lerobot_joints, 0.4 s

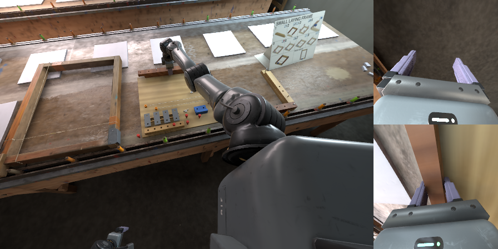R joints 38 52 35 25 -18 -71 -58, 386 -873 818, 8 -23 -97, -29 93 -25, 43. L joints 9 -2 -15 77 -7 -86 22, 463 128 618, 0 0 -100, 0 100 0, 94. Torso joints 373. Base. Head -83 60. Camera 168 -66 1489, 6 -49 -87, -99 -12 0
{"right_j1.pos": 37.9, "right_j2.pos": 52.5, "right_j3.pos": 35.2, "right_j4.pos": 25.1, "right_j5.pos": -18.3, "right_j6.pos": -71.1, "right_j7.pos": -57.8, "right_grip.pos": 45, "left_j1.pos": 8.6, "left_j2.pos": -1.7, "left_j3.pos": -14.8, "left_j4.pos": 76.9, "left_j5.pos": -6.7, "left_j6.pos": -85.6, "left_j7.pos": 21.6, "left_grip.pos": 100, "t1.pos": 373.1, "forward.pos": 0.0, "left.pos": 0.0, "turn_left.pos": 0.0, "pan.pos": -83.1, "tilt.pos": 60.2}

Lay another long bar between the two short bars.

{"right_j1.pos": 37.1, "right_j2.pos": 52.4, "right_j3.pos": 36.5, "right_j4.pos": 27.8, "right_j5.pos": -19.8, "right_j6.pos": -73.7, "right_j7.pos": -56.3, "right_grip.pos": 26, "left_j1.pos": 8.6, "left_j2.pos": -1.8, "left_j3.pos": -14.8, "left_j4.pos": 76.9, "left_j5.pos": -6.7, "left_j6.pos": -85.6, "left_j7.pos": 21.6, "left_grip.pos": 100, "t1.pos": 372.9, "forward.pos": 0.0, "left.pos": 0.0, "turn_left.pos": 0.0, "pan.pos": -83.1, "tilt.pos": 60.3}
